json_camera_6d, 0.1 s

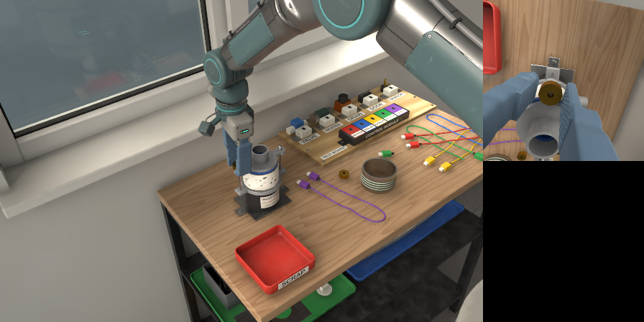R -14 0 1039, 5 76 65, -43 -57 70, 31. Camera 783, -8 -79 -61
{"arm": {"position": [-0.014, 0.000, 1.039], "rotation": [-0.900, 0.315, -0.302, -0.434, -0.571, 0.696], "gripper": 0.031}}

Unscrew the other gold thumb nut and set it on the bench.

{"arm": {"position": [-0.008, -0.001, 1.040], "rotation": [-0.997, 0.063, 0.036, -0.014, -0.656, 0.754], "gripper": 0.031}}
